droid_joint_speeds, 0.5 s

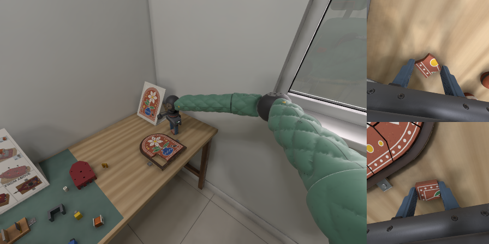R joints 81 25 -100 76 -95 75 -62, 900 -79 780, 0 0 -100, 92 40 0, 44. L joints 106 113 -121 62 -88 73 -83, 194 1147 782, 0 0 -100, -56 -83 0, 54. Torso joints 657. Base. Camera 145 -7 1429, 78 -14 -61, -17 -99 1

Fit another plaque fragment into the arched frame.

[0.02, 0.01, 0.01, 0.02, 0.01, 0.02, 0.01, 0.69, -0.04, 0.01, 0.08, 0.03, -0.01, 0.04, 0.01, 0.60, 0.000, 0.000, 0.000, 0.000]
